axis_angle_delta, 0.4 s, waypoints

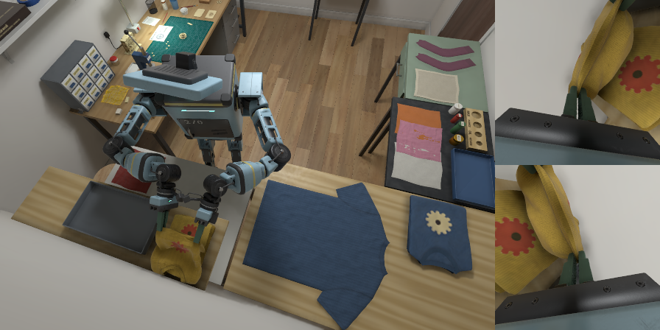R 652 -52 464, 88 -11 -47, 43 -27 86, 7. L 686 94 465, 84 -29 -46, -49 -5 -87, 5. Base. Camera 834 357 1382, -45 -10 -89, -8 99 -7

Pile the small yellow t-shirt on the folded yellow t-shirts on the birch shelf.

right position: -4.5 1.2 -3.8; rotation: 0.00 0.99 0.11 2.0; gripper: 0.6
left position: -4.5 1.1 -4.0; rotation: 0.29 0.93 -0.24 2.0; gripper: 0.0
base: 0.0 0.0 0.0
